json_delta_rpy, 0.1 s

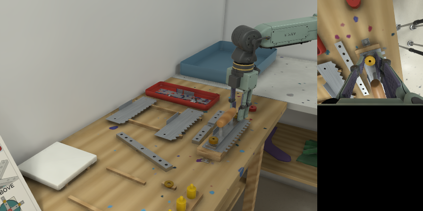R 589 12 877, 0 0 -100, -100 7 0, 29. Base. Camera 67 890 1366, 65 -63 -43, -70 -71 0

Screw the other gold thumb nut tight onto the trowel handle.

{"arm": {"position": {"x": 0.5, "y": -0.3, "z": -0.1}, "rotation": {"roll": 0.1, "pitch": -0.2, "yaw": 0.1}, "grip": 0.33}}
